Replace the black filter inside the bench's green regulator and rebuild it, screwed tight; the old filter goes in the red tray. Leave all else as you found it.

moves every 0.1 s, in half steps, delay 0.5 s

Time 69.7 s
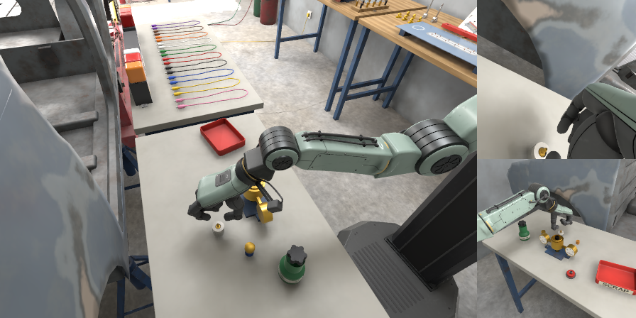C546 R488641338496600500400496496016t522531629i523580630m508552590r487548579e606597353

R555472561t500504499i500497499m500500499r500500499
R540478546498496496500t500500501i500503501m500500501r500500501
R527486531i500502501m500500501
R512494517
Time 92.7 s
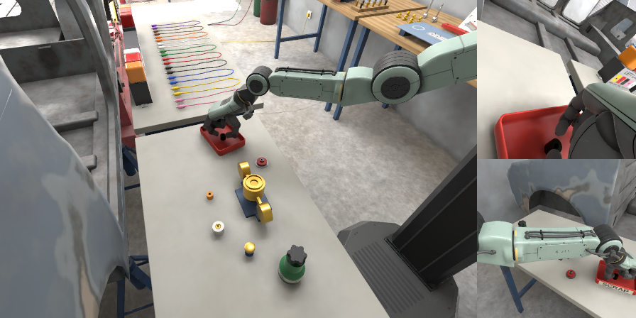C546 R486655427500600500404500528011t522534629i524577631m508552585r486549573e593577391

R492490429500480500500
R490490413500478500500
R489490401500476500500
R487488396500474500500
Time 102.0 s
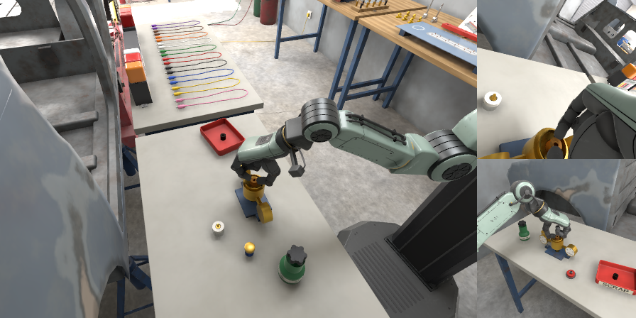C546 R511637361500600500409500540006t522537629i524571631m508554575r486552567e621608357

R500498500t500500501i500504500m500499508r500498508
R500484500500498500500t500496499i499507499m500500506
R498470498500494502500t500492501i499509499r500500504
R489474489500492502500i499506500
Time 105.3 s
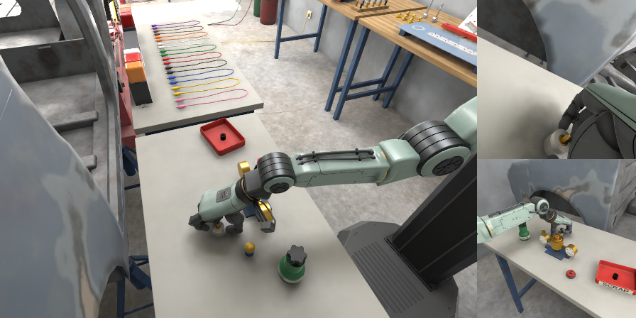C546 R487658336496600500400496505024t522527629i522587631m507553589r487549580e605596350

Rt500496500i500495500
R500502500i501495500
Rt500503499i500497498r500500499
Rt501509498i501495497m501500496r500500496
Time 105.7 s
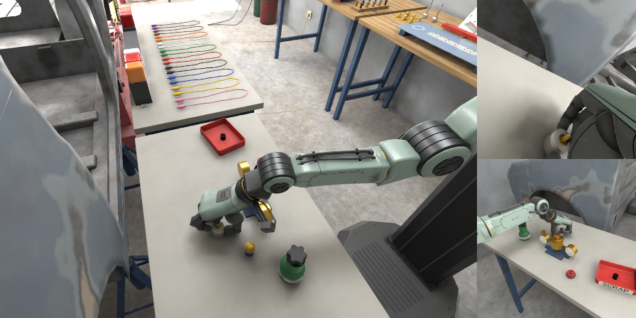C546 R487658336496600500400496505016t522531629i523580631m507553589r487549580e605596350

Rt501512497i501492496
Rm500500496r500500496
Rt501510497i502490496m500500496r500500497
R500500500t500510497m500500496r500500497
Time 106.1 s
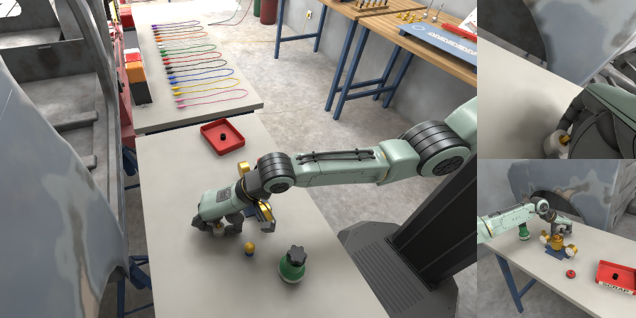C546 R487659336496600500400496505017t522528629i524576631m507553589r487549580e605596350

R500498500m500500496r500501497
R500492500i502489495m500500496r500501497
R500484500
R498472500t500509496m500500497r500501497
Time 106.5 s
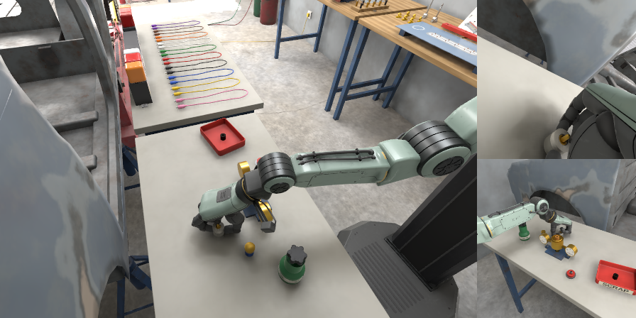C546 R487659336496600500400496505013t523533629i523576630m508553584r487549575e605596350

R500466500
R500476500m500501498r500501497
hold
hold
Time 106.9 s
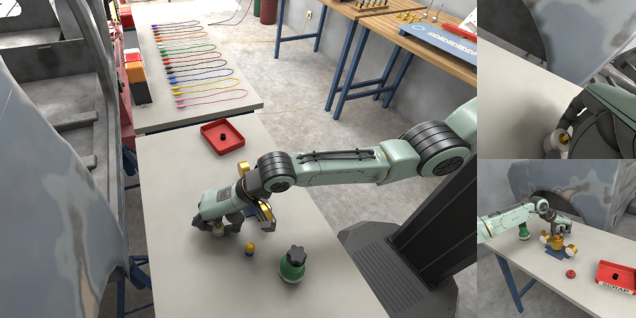C546 R487657336496600500400496505012t523533629i524576631m508553579r487550571e605597350

hold
hold
R500474500
R502450500
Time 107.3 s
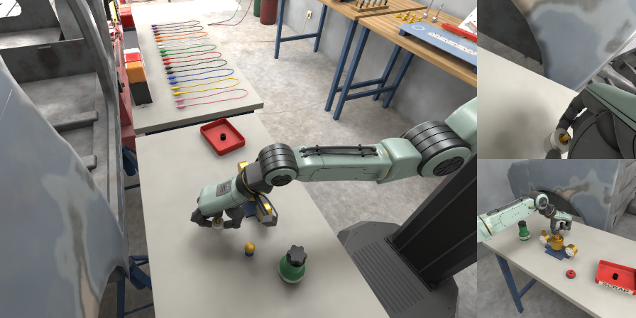C546 R487653336496600500400496505013t523533629i524577631m508554576r486551568e605597350

R509442509
R520446520498498498500
R535452537
R551460553
R563462562
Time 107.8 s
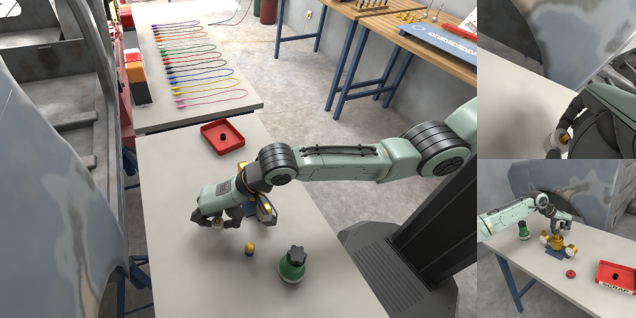C546 R487651336496600500400496505013t523533629i524577631m508554576r486551567e605597350

R564464566500498500500
R559474562
R549486553
R539500540
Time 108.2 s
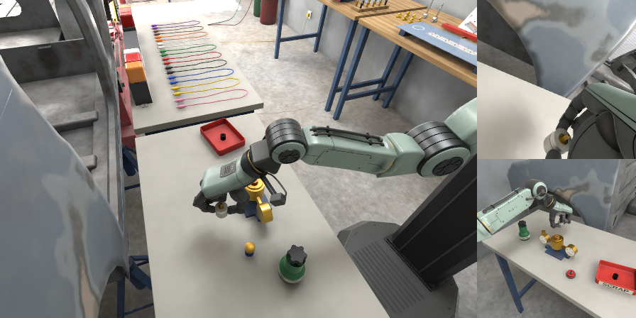C546 R492637342496600500400496504013t523533629i524577631m508554576r486551567e610601354

R530510529
R515508515
R505504507
R500500502502500498500
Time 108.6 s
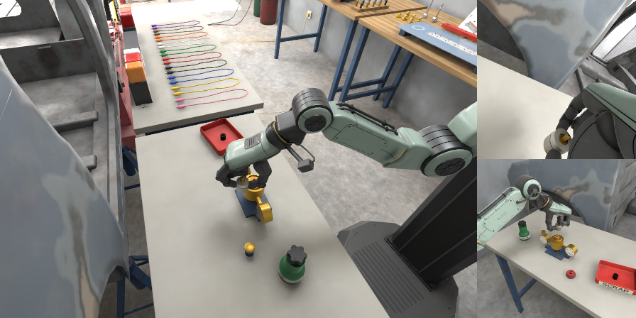C546 R505631355495600499400495504013t523533629i524577631m508554576r486551567e619607360

R500500500
hold
hold
hold
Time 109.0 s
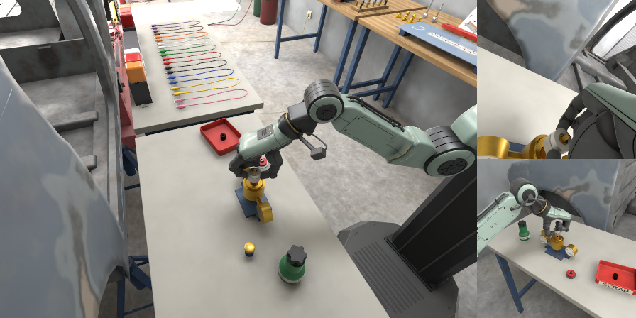C546 R511632360495600499400495503013t523533629i524577631m508554576r486551567e623609361

R500502500
R502506502
R504508502
R502508500
R500508500
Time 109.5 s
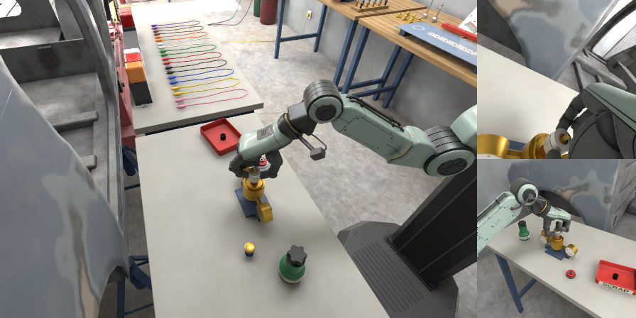C546 R511632361496600500400496503013t523533629i524577631m508554576r486551567e622609361

R500510500
R500510500
R500508500
R500508500
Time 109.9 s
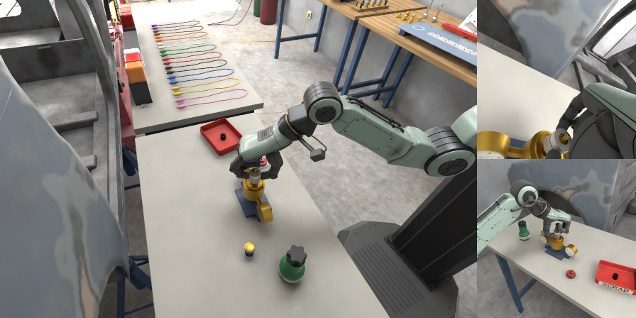C546 R511633361496600500400496503013t523533629i524577631m508554576r486551567e623609361

R502510500
hold
R500502500
hold
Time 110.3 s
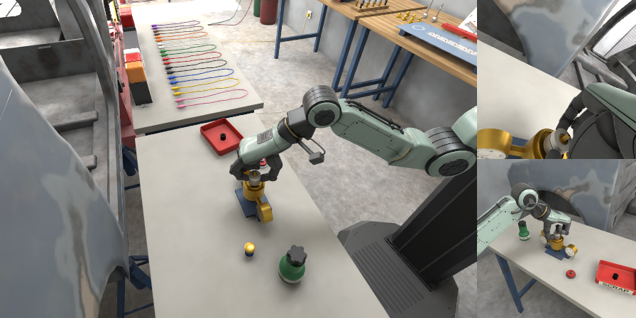C546 R511636361496600500400496503013t523533629i524577631m508554576r486551567e624610361

hold
R500502500t499507497i501492497r500501500
Rt500502499i501497499
Rt500499500i500501500r500499500
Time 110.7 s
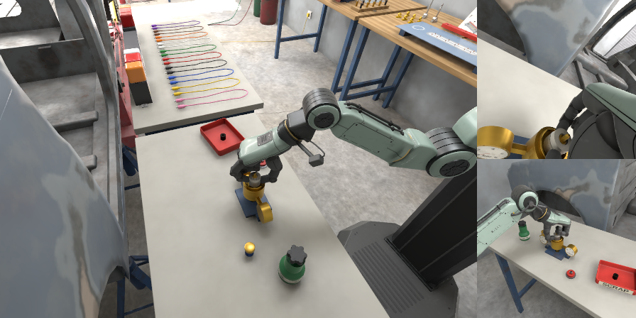C546 R511637361496600500400496503013t523533629i524577631m508554576r486551567e624610361

Rr500499500
Rt500498500
Rt500498500i500501499
Rt500496500i499503499
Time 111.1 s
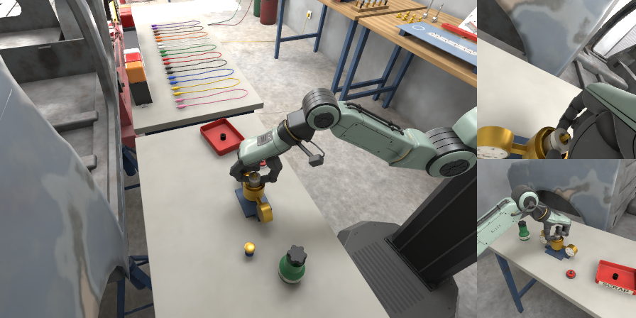C546 R511637361496600500400496503013t523534629i524577631m508554576r486552567e624610361

Rt500492501i499508499m500499504r500499503
Rt500492501m500499508r500499506
Rt500493500i500504500m500498509r500499506
R500498500m500500507r500499507
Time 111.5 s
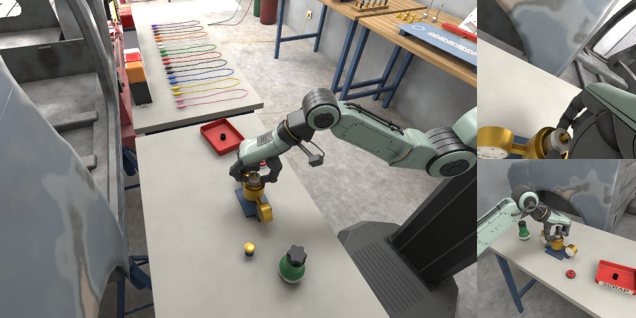C546 R511637361496600500400496503015t523532629i524579631m508554576r486551567e624610361

R500480500t499500500m500500505r500499506
R500460500i500499500m500501504r500499505
R500452500t500505500i500495500r500500503
R500452504t500507500
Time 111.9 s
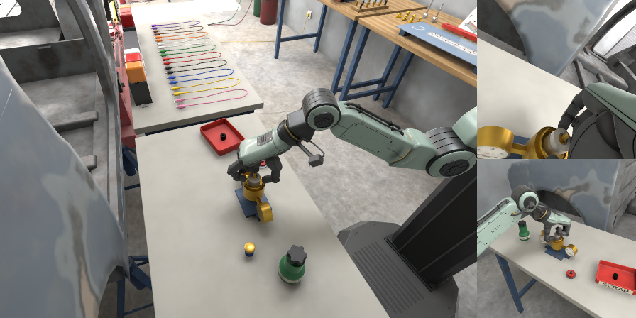C546 R511637361496600500400496503026t523524629i523586630m508552583r487549573e624610361

R503470514t500510500i500495500
R507492529498500498500t500509500i500495500
R512510549t500498500i500498500
R516520570500500498500t501500498i501495498m500500497r500500498
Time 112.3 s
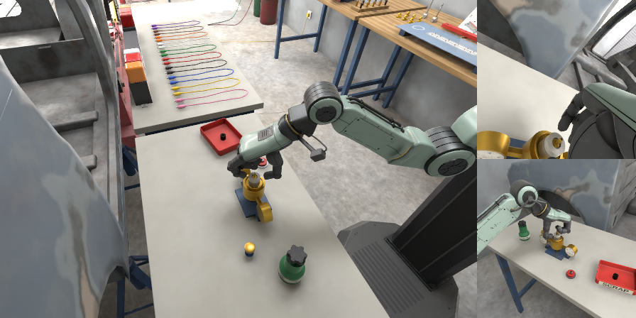C546 R511632361496600500400496503026t522524629i523585630m508553589r487548579e623609361

R519530582t500497500i500499500m500499500r500500501
R520532586500500498500t500503500m500500501r500500501
R520534586500500496500r500500501
R519536582t500504499i500496499m500500499r500500499
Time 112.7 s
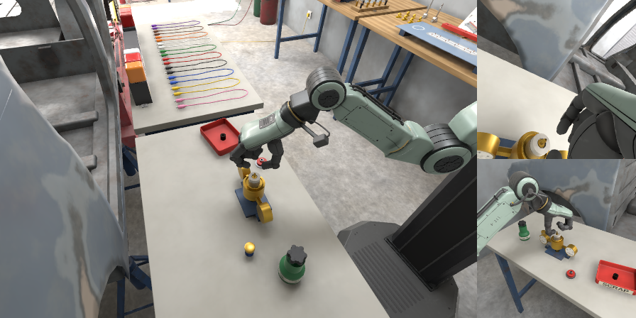C546 R512627367497600500400497503013t522534629i523578630m508553589r487548580e622608364

R516546570500500498500t500501500i500499500m499500500r500500499
R513554555t500501500i500499500
R509548537i500502501m500500501r500500501
R506534521
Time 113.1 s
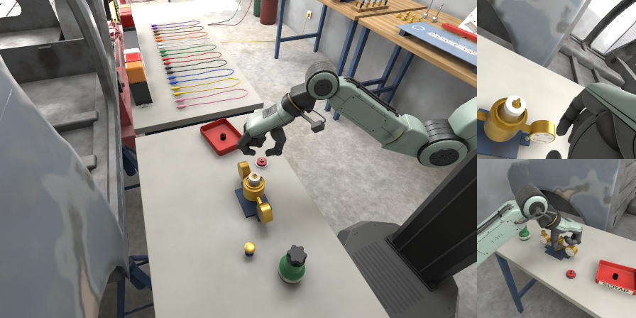C546 R517634386499600500400499503013t522533629i523577630m508553589r487548580e625610370

R503516510
hold
hold
hold
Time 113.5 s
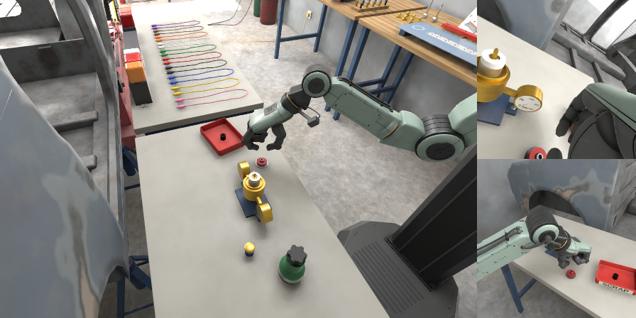C546 R520645398500600499400500503010t522535628i524576630m507552589r487548579e628610374

R497514494
R495526488500500498500
R497534486
R497532490
R499528494
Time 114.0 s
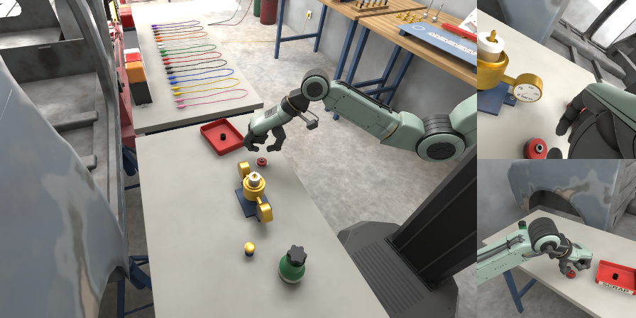C546 R520647400500600500400500503010t522535628i524577631m508552590r487548580e629611375

R500518498
R500510500
hold
hold
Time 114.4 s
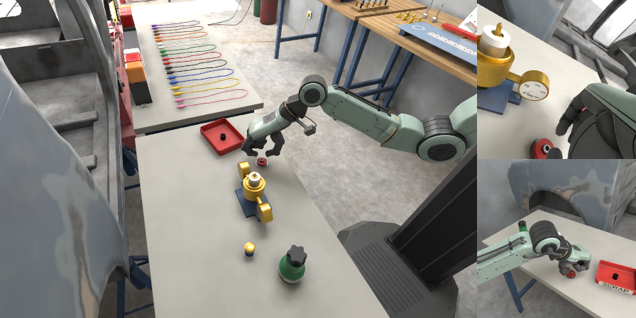C546 R519653398501600500400501503010t522535628i524577631m508552590r487548580e629611373

Rt500501500i500498500
Rt500505500i500495500
Ri500495500
Ri501495500
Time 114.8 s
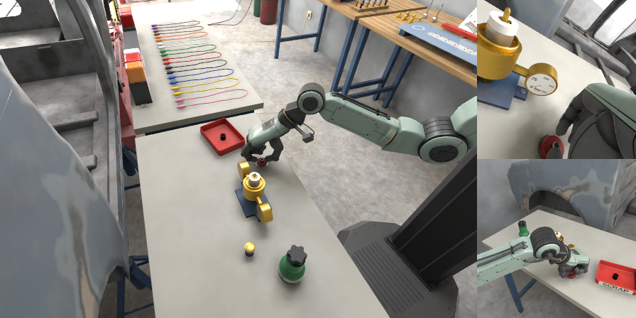C546 R519656397501600500400501503010t522535628i524577631m508552590r487548580e629611373

Ri501495500
Ri501495500
Rt500502500i500495500
Rt500504500i500495500
Rt500504500i501495500
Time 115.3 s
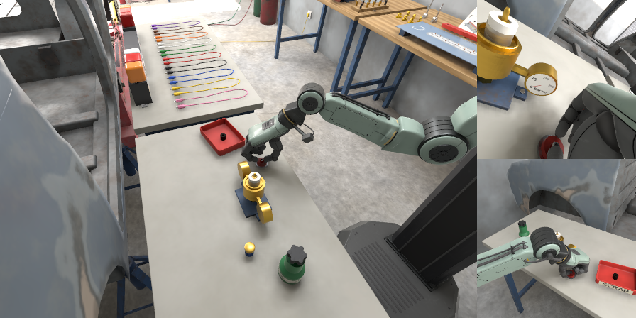C546 R519656397500600500400500503004t522540628i524573631m508552589r487548580e629611373

Rt500501499i500498498r500500499
Rt500504497i501495496m500500497r500500497
Rt501507496i501493495m500500496r500500496
hold
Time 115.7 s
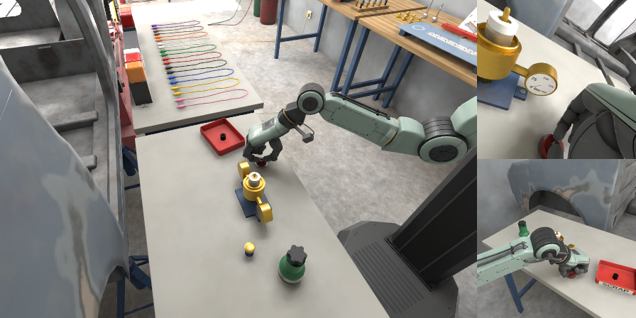C546 R519656397500600500400500503000t522541629i525567631m508552589r487548580e629611373

Rt501509497i502492496m500500496r500500496
R500496500t501509496m500500496
R500490500m500500496r500500497
R500482500m500500496r500501497
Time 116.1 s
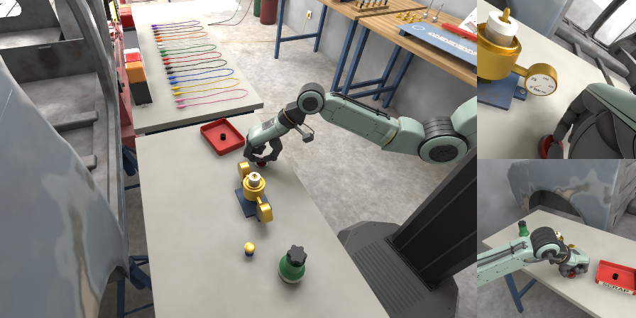C546 R519656397501600500400501503000t522541629i525566631m508552588r487549578e629611373

R500474500
R500468500m500500496r500501497
R500478500
Rm500501497r500501497
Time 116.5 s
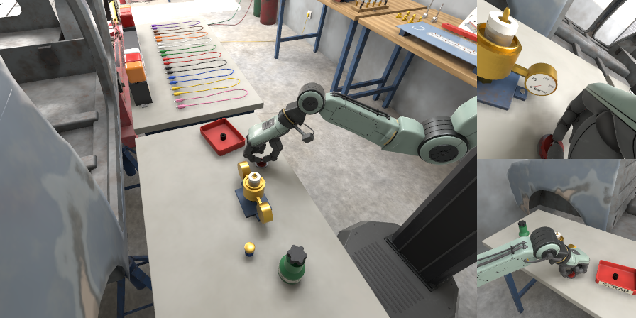C546 R519656397501600500400501503000t522541629i526566631m508552583r487549574e629611373

hold
hold
R500476500m500501499r500501499
R500454498
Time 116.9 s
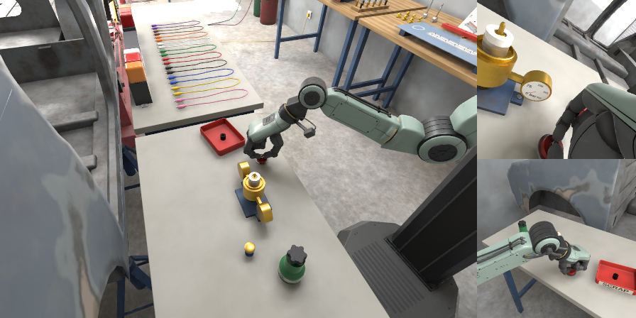C546 R519650397500600500400500503000t522541629i526566631m508553578r487550570e629611374

R497444490
R494442477
R490446459
R485452440
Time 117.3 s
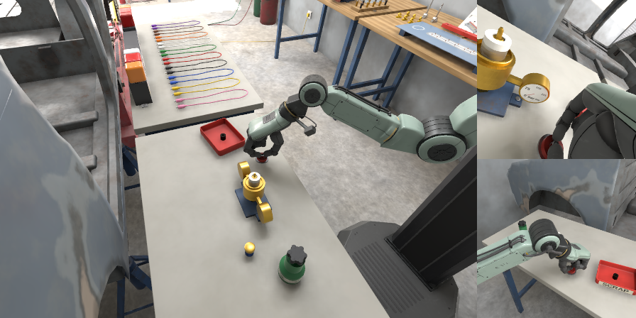C546 R519648397500600500400500503000t522541629i526566631m508554576r487551568e628611374

R483452424
R481450420
R481452420
R483456426
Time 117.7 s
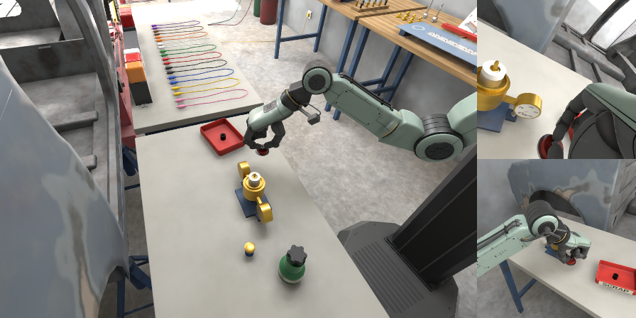C546 R518636392500600500400500503000t522541629i526566631m508554575r487551567e625609373

R486470436
R487486445
R488500455
R491508465
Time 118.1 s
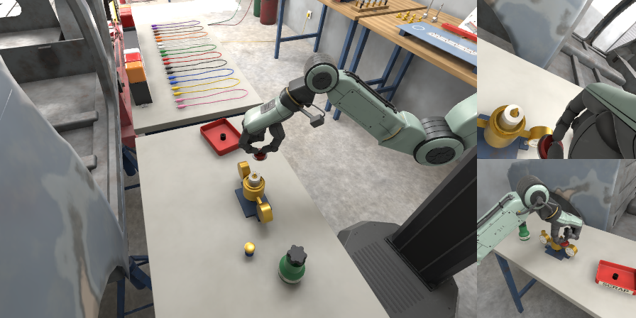C546 R514625375500600500400500503000t522541629i526566631m508554575r487551567e619607367

R496508482
hold
hold
hold
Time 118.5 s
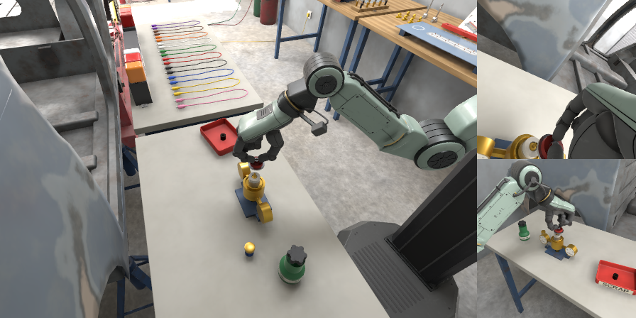C546 R511621363501600500400501503000t522541629i526566631m508554575r487551567e616605362

R502502502
R502506502
R502508502
R502510502
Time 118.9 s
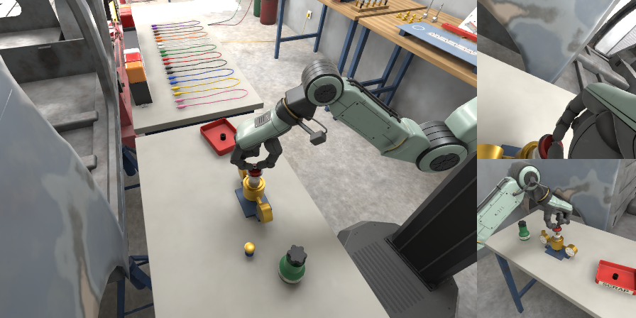C546 R510622360501600500400501503000t522541629i526566631m508554575r487551567e616605361

R500510500
R500508500
R500508500
R500510500
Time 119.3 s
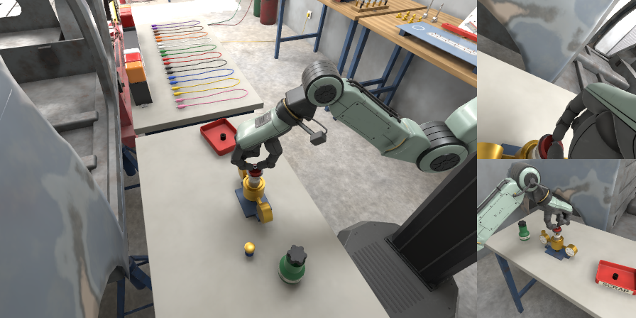C546 R510624361500600500400501503000t522541629i526566631m508554575r487551567e617606361

R500510500
R500510500
R500508500
hold
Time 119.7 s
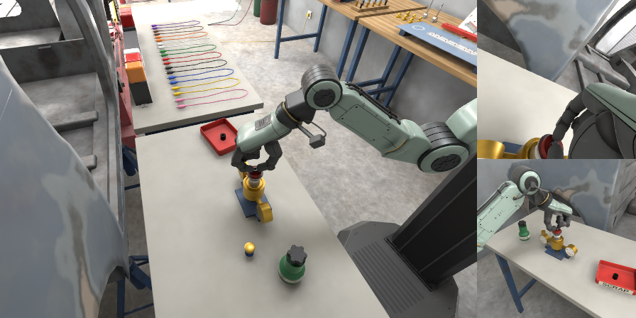C546 R511626361500600500400501503000t522541629i526566631m508554575r487551567e618606361

hold
hold
Rt501504498i500496498
Rt500499500i500499500
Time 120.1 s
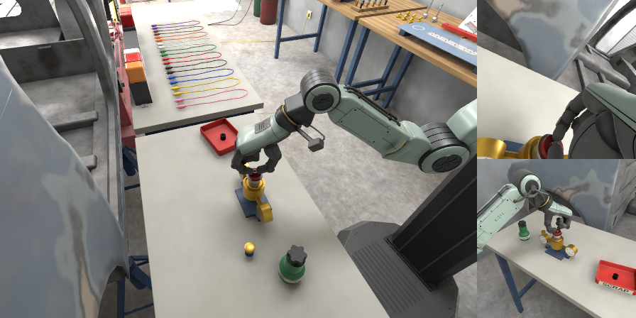C546 R510628361501600500400501503000t522541629i526566631m508554575r487551567e618607361

Ri500501500
Rt500499500
Rt500499500i500502500
Rt500496500i499507500m500499506r500498505
